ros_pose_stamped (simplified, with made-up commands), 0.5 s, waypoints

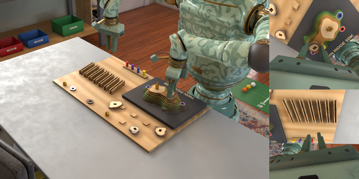R 459 -262 143, 0 0 -100, 34 -94 0, 22. L 429 100 97, 5 -4 -100, -86 -51 -3, 38. Base. Camera 1154 757 755, -53 -64 -56, -78 62 3
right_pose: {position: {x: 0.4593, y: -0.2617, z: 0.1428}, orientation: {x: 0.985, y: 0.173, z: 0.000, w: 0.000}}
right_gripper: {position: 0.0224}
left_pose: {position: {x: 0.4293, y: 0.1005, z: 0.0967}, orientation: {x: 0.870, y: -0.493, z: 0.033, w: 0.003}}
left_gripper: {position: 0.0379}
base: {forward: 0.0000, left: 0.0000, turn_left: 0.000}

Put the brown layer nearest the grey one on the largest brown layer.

right_pose: {position: {x: 0.4593, y: -0.2618, z: 0.1427}, orientation: {x: 0.985, y: 0.173, z: 0.000, w: 0.000}}
left_pose: {position: {x: 0.4301, y: 0.0997, z: 0.0944}, orientation: {x: 0.870, y: -0.493, z: 0.033, w: 0.003}}
left_gripper: {position: 0.0282}
base: {forward: 0.0000, left: 0.0001, turn_left: 0.000}
